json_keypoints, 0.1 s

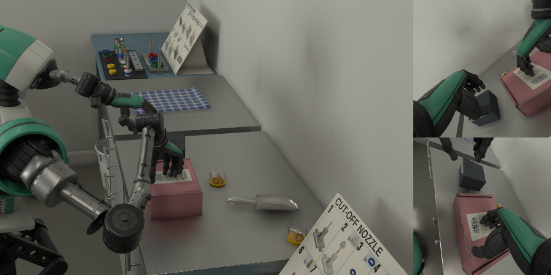R 445 -151 970, -12 -3 -99, 86 50 -11, 61, tips 14 9 125, 22 83 125, 3 87 126, -13 85 121, -28 87 109. L 470 26 1049, 36 -10 -93, -87 34 -37, 40, tips 14 -19 124, 21 -74 126, 4 -74 125, -12 -75 122, -27 -76 109. Base. Camera -243 -1604 1851, 45 78 -43, 87 -49 4
{"right": {"points": [459.1, -147.2, 1089.3, 410.5, -170.7, 974.8, 479.8, -130.6, 965.5], "thumb": [14.5, 9.1, 124.6], "index": [21.5, 82.7, 125.5], "middle": [3.3, 86.9, 126.0], "ring": [-12.5, 85.1, 121.4], "little": [-27.8, 86.9, 109.3]}, "left": {"points": [427.0, 38.7, 1159.8, 444.4, 36.4, 1037.4, 496.0, 16.4, 1059.7], "thumb": [14.4, -19.4, 124.2], "index": [21.5, -73.8, 125.6], "middle": [3.6, -74.4, 125.2], "ring": [-12.4, -74.8, 121.5], "little": [-27.2, -76.4, 109.3]}, "base": [0.0, 0.0, 0.000]}

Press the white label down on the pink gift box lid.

{"right": {"points": [436.5, -139.3, 1084.4, 387.3, -163.2, 970.1, 457.0, -122.7, 960.5], "thumb": [14.4, 9.2, 124.6], "index": [21.5, 84.1, 125.5], "middle": [3.8, 85.2, 125.0], "ring": [-12.5, 84.8, 121.2], "little": [-27.9, 86.5, 109.3]}, "left": {"points": [426.1, 38.9, 1160.1, 443.7, 36.6, 1037.8, 495.2, 16.6, 1060.1], "thumb": [14.5, -19.4, 124.2], "index": [21.4, -73.9, 125.6], "middle": [3.6, -74.4, 125.1], "ring": [-12.4, -74.5, 121.5], "little": [-27.2, -76.5, 109.3]}, "base": [0.1, 0.2, 0.000]}
